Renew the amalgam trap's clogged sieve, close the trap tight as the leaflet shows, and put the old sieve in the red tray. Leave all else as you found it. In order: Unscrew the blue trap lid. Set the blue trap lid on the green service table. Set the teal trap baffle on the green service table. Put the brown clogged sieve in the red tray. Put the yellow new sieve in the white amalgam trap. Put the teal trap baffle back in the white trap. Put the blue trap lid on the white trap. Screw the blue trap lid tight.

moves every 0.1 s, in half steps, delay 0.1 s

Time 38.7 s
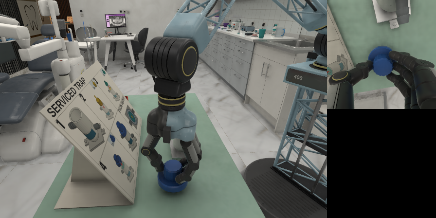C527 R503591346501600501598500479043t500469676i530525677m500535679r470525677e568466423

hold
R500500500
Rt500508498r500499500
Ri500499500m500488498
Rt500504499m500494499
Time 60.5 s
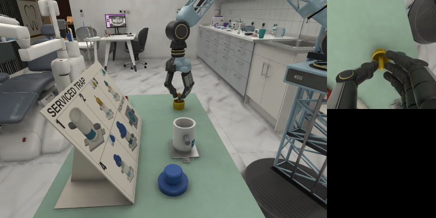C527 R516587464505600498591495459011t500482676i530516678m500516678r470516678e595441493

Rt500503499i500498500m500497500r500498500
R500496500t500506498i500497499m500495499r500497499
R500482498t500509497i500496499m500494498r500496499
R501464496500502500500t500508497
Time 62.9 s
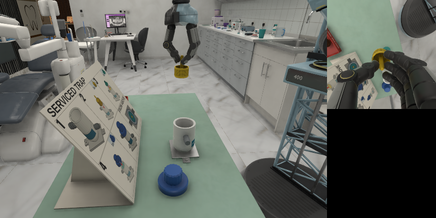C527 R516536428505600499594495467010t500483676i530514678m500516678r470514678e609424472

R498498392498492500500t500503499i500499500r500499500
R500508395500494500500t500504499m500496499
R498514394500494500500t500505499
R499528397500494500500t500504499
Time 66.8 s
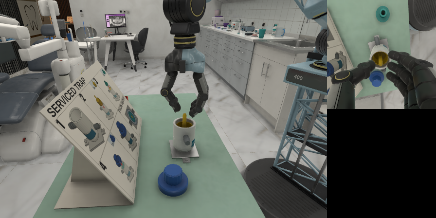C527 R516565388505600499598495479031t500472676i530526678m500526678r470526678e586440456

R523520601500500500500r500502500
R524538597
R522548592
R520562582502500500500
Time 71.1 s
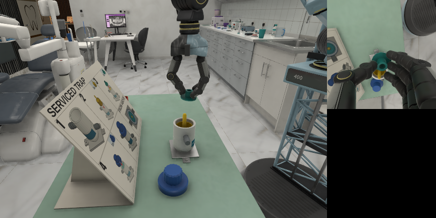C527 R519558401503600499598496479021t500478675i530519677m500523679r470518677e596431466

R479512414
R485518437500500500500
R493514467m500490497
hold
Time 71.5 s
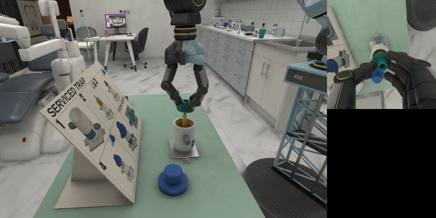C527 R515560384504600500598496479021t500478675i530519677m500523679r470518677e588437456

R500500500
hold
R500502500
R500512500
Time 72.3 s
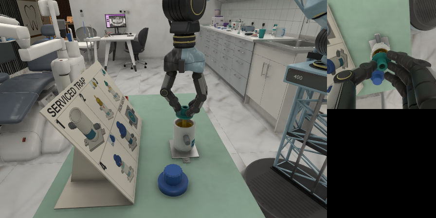C527 R514566384504600499598496479021t500478675i530519677m500523679r470518677e585440454

R500530500
R500528500
R502522500
R502518500
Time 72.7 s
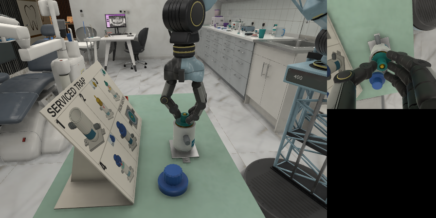C527 R514571384504600499598496479021t500478675i530519677m500523679r470518677e583442454

R500518500
R498512500
hold
hold
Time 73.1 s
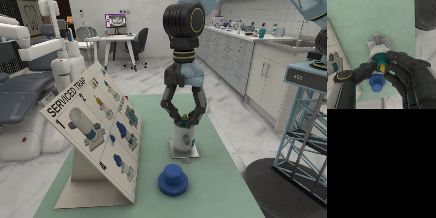C527 R514574384504600499598496479021t500478675i530519677m500523678r470518677e582443453

hold
Rt500504499m500493498
R500500500500498500500t500501500m500498500
Rt500499500m500501500
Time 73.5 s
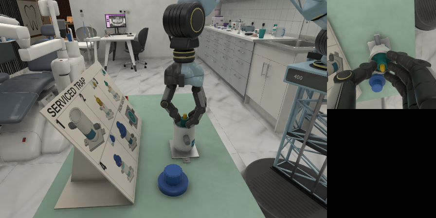C527 R514574384504600499598496479022t500478675i530519677m500523678r470518677e582444453

Ri500501500r500501500
Rt500499500i500502500m500501500r500502500
R502496500m500501500
R500474500t500497500i500504500m500503500r500504500
R499450496500502500500t500492500i500508501m500507500r500509501
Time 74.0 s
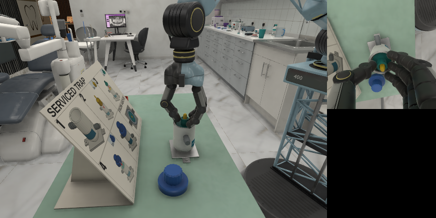C527 R515573384504600499598496480025t500476676i530521677m500525679r470519677e582443454

R492444472500502502500t500489500i500511501m500509500r500512501
R486458443t500487500i500513501m500510500r500514501
R480490418t500488500i500512500m500509499r500513500
R475518409502500502500i500508500
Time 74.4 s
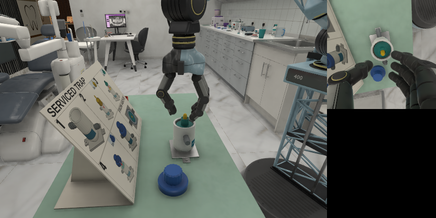C527 R513564376503600499598497479046t500465676i530533678m500535679r470532678e584441451

R474536407
R476540407
R477546412499500504500
R478548418
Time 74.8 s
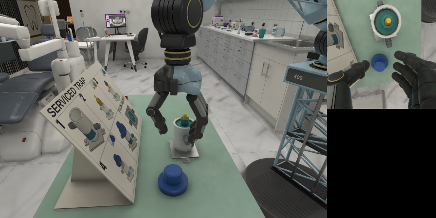C527 R507572355502600500598498479057t500459676i530539678m500539678r470539678e574454434

R483548437499500504500
R488542460
R495526481e490522486
R499510494500500502500e496508499
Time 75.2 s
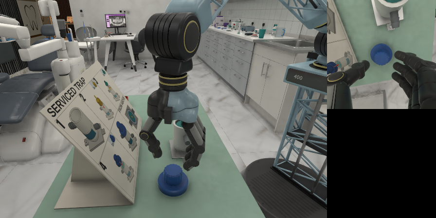C527 R504580346501600500598499479057t500459676i530539678m500539678r470539678e570462426

hold
hold
R500520500
R500542500
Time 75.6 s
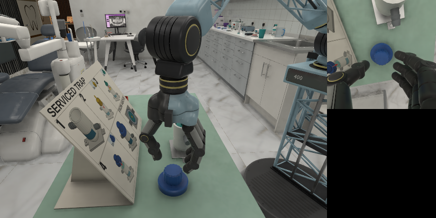C527 R504581346500600500598500479057t500459676i530539678m500539678r470539678e570462426

R502556500
R502552500
R502540500
R500528502
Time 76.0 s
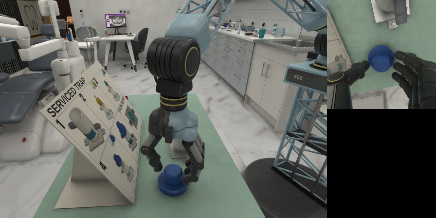C527 R504592346500600500598500479057t500459676i530539678m500539678r470539678e567467425

R500514502
hold
hold
hold
R500500500
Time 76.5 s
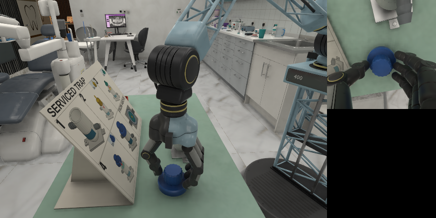C527 R504594346500600500598500479057t500459676i530539678m500539678r470539678e567468425

Rt500503500i500497500m500497500r500497500
R500500500500498500500t500507500i500494500m500493500r500493500
Rt500510500i500490500m500490500r500490500
Rt500503500i500499500m500499500r500499500
Rt500509498i500497499m500496499r500497499
Rt500517495i500494498m500492498r500494498
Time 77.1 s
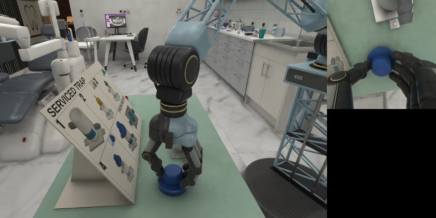C527 R504594346500600500598500480046t500465676i530532678m500534678r470533678e567468425

Rt500522493i500489498m500487497r500489498
hold
R500488500t500519494i500492499m500479496r500492499
R500470500500502500500t500516495m500477495
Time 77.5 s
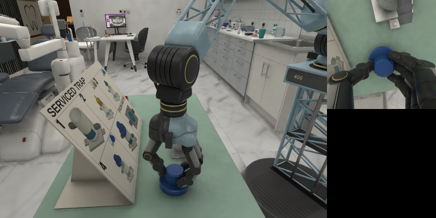C527 R504593346500600500598500480042t500472674i530523676m500538678r470523676e567468425

R500442502t500514496m500477495r500495499
R501412504t500511497i500499500m500481496r500498499
R502394510t500509498i500501501m500483497r500499500
R505388519t500507498m500484497r500501500
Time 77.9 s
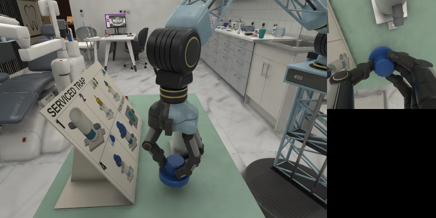C527 R504583346500600500598500479042t500472674i530521676m500538679r470521676e570462426

R509392532t500506499i500502501m500485498r500502501
R513400550t500505499i500503500m500486497r500503501
R520420570t500504499i500503500r500504501e539442561
R525446591t500503500m500488498
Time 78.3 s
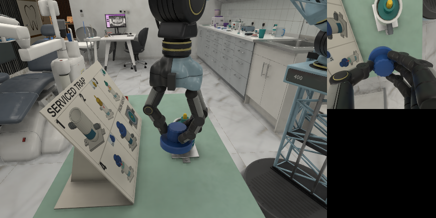C527 R507559354500600500598500479043t500471675i530524677m500537679r470523677e580446437

R527474605i500502501
R530492610t500505499m500485497
R527506599t500507498i500500501m500486497
R522516578t500507498m500488497
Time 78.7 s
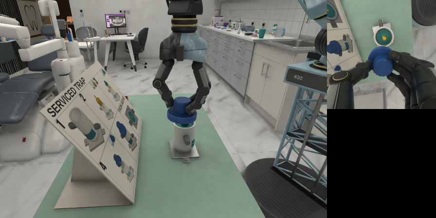C527 R512554372500600500598500479044t500468676i530526677m500535679r470525677e587438448

R513516548t500506498m500490498
R507510521
Rt500505499i500501500
Rm500489498
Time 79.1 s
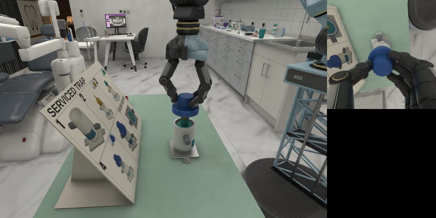C527 R515556384500600500598500479044t500468676i530525678m500535679r470525677e590435454

Rm500488497
R500510502
R497532504
R497548504
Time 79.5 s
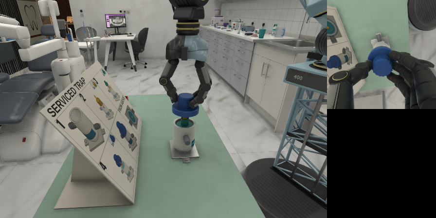C527 R515557384500600500598500479044t500468676i530526678m500535679r470525677e590435454

R498550502t500507498
R500538500
R502528498
R500516500500522502500
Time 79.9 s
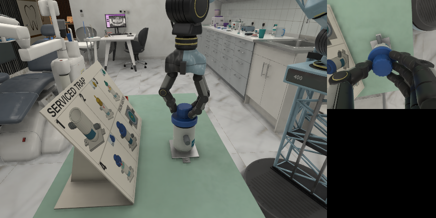C527 R514566384501600500598499479043t500468676i530526678m500534679r470525677e586439453

R500506500500560500500
R502504502500590500500t500508498i500499499
R502504500500602500500i500498499m500488498r500499500
R504504501500604500500t500509498
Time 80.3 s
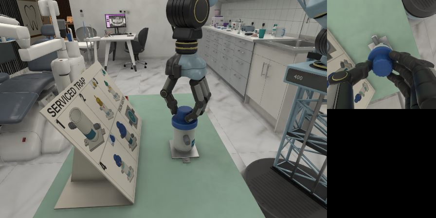C527 R514568384500600500584500446043t500468676i530526678m500534678r470525677e587438449

R502504500502602498500t500510498m500487498
R502504500502602498500
R502504498500602500500t500509498m500487497
R502504498500602500500e515490466
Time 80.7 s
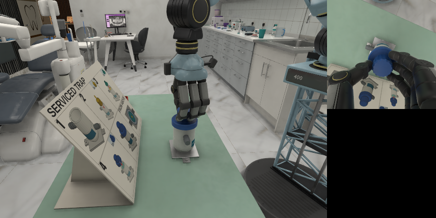C527 R515568384500600500518500402043t500468676i530525677m500535678r470525677e593433438

R502504498500602500500t500508498m500488498
R502504498502604500500m500489498
R503504496502604500500
R501504496500602500500m500488497
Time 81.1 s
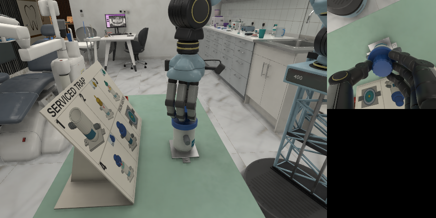C527 R515568384500600500456500410043t500468676i530525677m500535678r470525677e595432433

R500504498500602500500
R500504498500602500500
R499504496500602498500
R498504498500602500500
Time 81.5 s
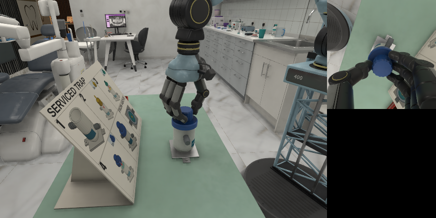C527 R515568384500600500408500462043t500468676i530525677m500534678r470525677e599431425

R498504498502602500500t500510498m500488498
R498504498502602500500t500511497
R498504498500604500500
R498504498500604500500
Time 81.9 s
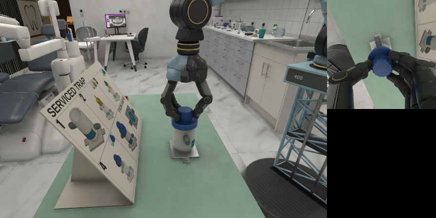C527 R515568383500600500405500532043t500468676i530525677m500534678r470525677e602431416

R498504500500602500500e511506465
R498504500502602500500
R498504500502602500500
R496504499500602500500
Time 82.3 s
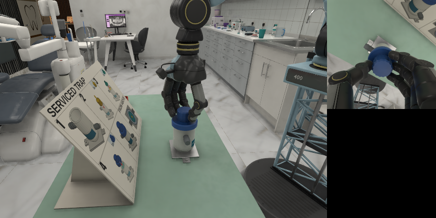C527 R515568383500600500451500587043t500468676i530525677m500534678r470525677e605432409

R498502502500602500500
R498502502500602500500
R498504502500602500500
R498502502500604500500
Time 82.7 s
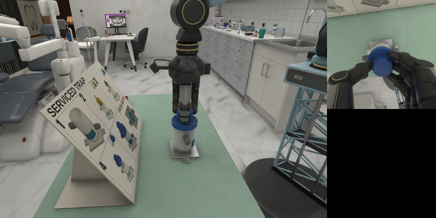C527 R515568383500600500521500598043t500468676i530525677m500535678r470525677e608434400

R497502504502604500500
R500502502502578500500
R500502502500538502500
hold
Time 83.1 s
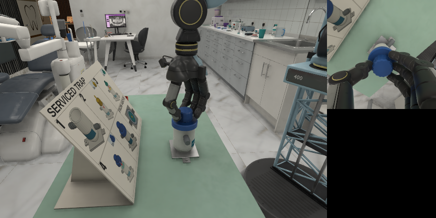C527 R514569383500600500578499563043t500468676i530525677m500535678r470525677e610437392

R500502502500500500500
hold
Rt500509498
Rt500504499m500494499
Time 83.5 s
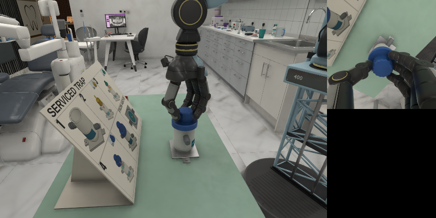C527 R514569383500600500580500560043t500468676i530525677m500535678r470525677e610437392

R500502502500498500500t500499500m500500501
Ri500501500m500501500r500501500
hold
Rt500499500i500502500m500501500r500502500
Rt500498500i500503500m500501500r500503500
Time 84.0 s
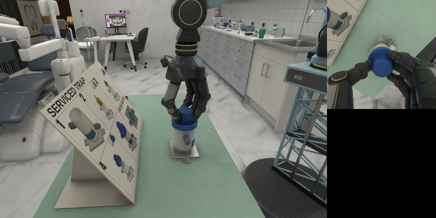C527 R514569383500600500580500560046t500467676i530525677m500536679r470525677e610437392

R502500500500474500500t500494500i500507500m500505500r500507500
R502500500500436500500t500492500i500510501m500506500r500510501
R500500500498410500500t500495500i500509501m500504499r500509501
R500500500498400500500m500500499
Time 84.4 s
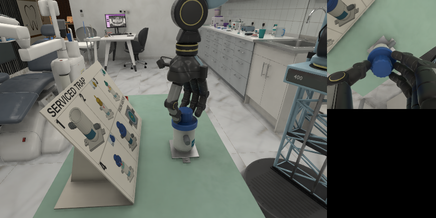C527 R515569383500600501559499580056t500461676i530533677m500541679r470533677e610436394

R500498500500398500500
R500498500500398500500m500497500r500502500e483486548
R500500500500400500500i500501500m500497500
R500500502498400500500
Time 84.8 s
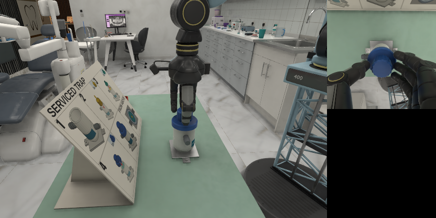C527 R514569383500600501482499598055t500460676i530537678m500539678r470537678e605433405

R502498500498398500500
R502498500498398500500
R500500502500400500500
R500500500500400498500
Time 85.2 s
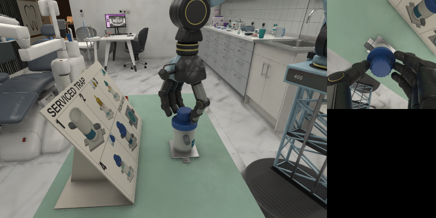C527 R515569383500600500427500568055t500460676i530537678m500538678r470538678e603432412

R500500500500398498500
R500500500500398500500
R500500500498400500500
R502498500498400500500
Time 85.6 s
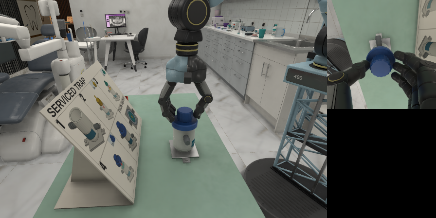C527 R514569383500600500400500503054t500460676i530537678m500538678r470538678e600432419

R500500502500400500500
R500500500500398500500
R500498498500398500500
R500498500498400500500
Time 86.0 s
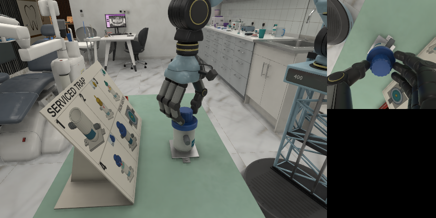C527 R514569383500600500423500436054t500460676i530537678m500538678r470538678e597432427

R502500502498400500500
R502500502500398500500
R500500500500398500500
R500498498500400500500
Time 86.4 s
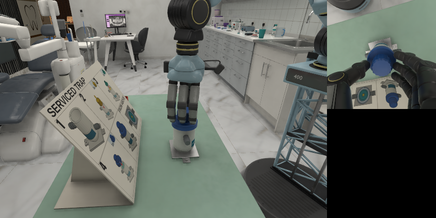C527 R515569384500600500486500401054t500460676i530537678m500538678r470538678e594433435

R500500500500400500500
R500500500500398500500
R500500500500398500500
R500498500500400500500
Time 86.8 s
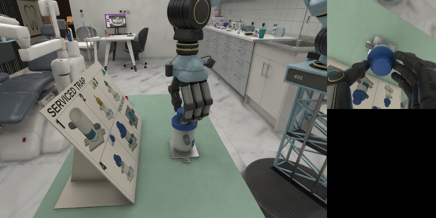C527 R515569384500600500555500416054t500460676i530537678m500538678r470538678e590435443

R500500500500400500500
R500500502500400500500
R500500502498428500500
R502500500498466500500
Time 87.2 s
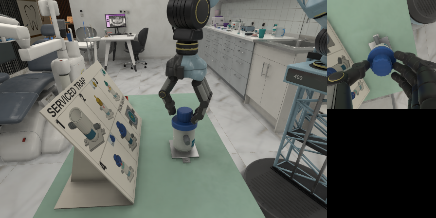C527 R514568384500600500596500472054t500460676i530537678m500538678r470538678e586438451

hold
hold
R500498502500504500500t500501500
Rt500504500i500496500m500496500r500496500
